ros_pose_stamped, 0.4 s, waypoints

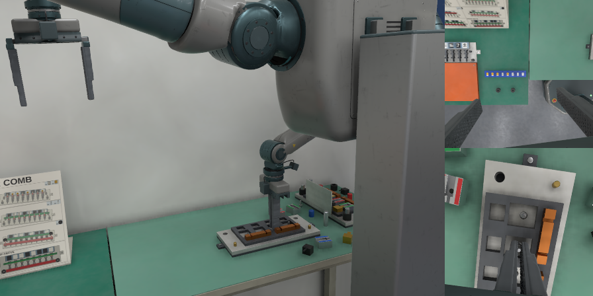R 430 -82 39, 1 0 -100, -99 15 -1, 6. L 401 529 534, 0 0 -100, 0 -100 0, 128. Base. Camera -500 593 608, 86 -45 -25, -48 -88 -5
right_pose: {position: {x: 0.4303, y: -0.0821, z: 0.0392}, orientation: {x: -0.652, y: 0.758, z: -0.003, w: 0.002}}
right_gripper: {position: 0.0056}
left_pose: {position: {x: 0.4006, y: 0.5290, z: 0.5344}, orientation: {x: 1.000, y: 0.000, z: -0.001, w: 0.001}}
left_gripper: {position: 0.1280}
base: {forward: 0.0000, left: 0.0000, turn_left: 0.000}

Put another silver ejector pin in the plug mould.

right_pose: {position: {x: 0.4306, y: -0.0820, z: 0.0365}, orientation: {x: -0.652, y: 0.758, z: -0.003, w: 0.002}}
right_gripper: {position: 0.0206}
base: {forward: 0.0000, left: 0.0001, turn_left: 0.000}
